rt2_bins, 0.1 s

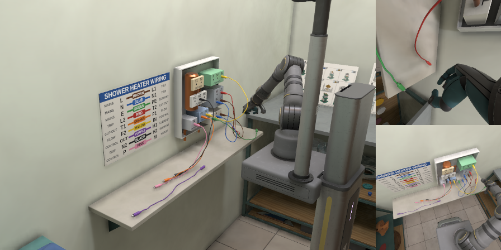R 476 -415 116, 7 -70 -71, 93 31 -21, 8, tips 15 25 90, 15 54 92, 5 37 62. Base. Camera -510 1363 835, 59 -72 -37, -77 -63 1

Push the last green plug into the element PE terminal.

0 125 122 119 134 124 135 230 128 128 128 128 128 128 128 128 128 128 128 128
